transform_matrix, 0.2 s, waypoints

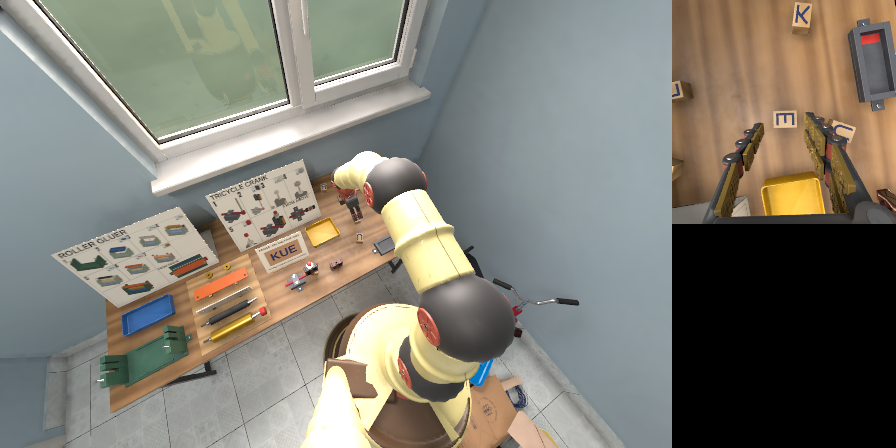R 611 171 93, 12 -23 -97, -89 -45 -1, 59. Base. Camera 43 201 988, 48 5 -88, 11 -99 0
matrix: 0.432 -0.894 0.123 0.611 -0.864 -0.449 -0.227 0.171 0.258 -0.008 -0.966 0.093; gripper: 0.059
base: 0.000 0.000 0.000

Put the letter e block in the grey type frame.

matrix: 0.432 -0.894 0.122 0.611 -0.864 -0.449 -0.228 0.170 0.259 -0.007 -0.966 0.088
